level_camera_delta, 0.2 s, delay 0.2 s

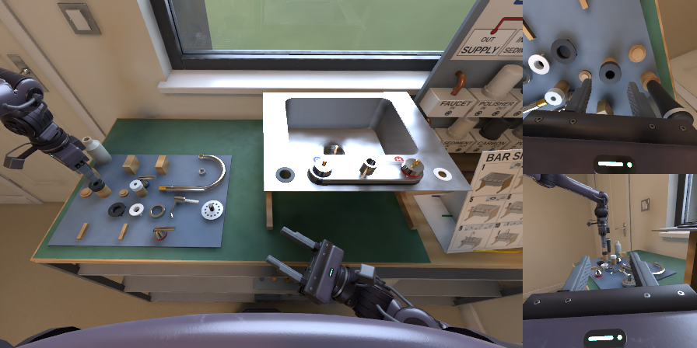R 38 463 159, -86 -19 46, 47 0 88, 57. L -518 530 398, 0 100 0, -86 0 50, 52. Base. Head 0 53. Camera 646, 0 80 60, 100 0 0

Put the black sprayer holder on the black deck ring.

R497500500 L497502500500500500500
